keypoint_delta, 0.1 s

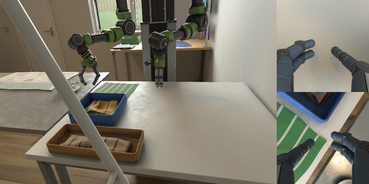R -307 350 927, -7 92 -39, -86 -25 -44, 32, tips 0 -25 145, 12 24 146, -12 24 146. L 94 373 897, -5 96 -26, 22 26 94, 32, tips 0 25 146, 12 -23 146, -12 -24 146. Base. Camera 451, -3 42 91, 100 7 0

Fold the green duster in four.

R501507519501505521505502499t500500500i500500500m500500500 L460501514501502515498504505t500499499i500500500m500500500 B500500500
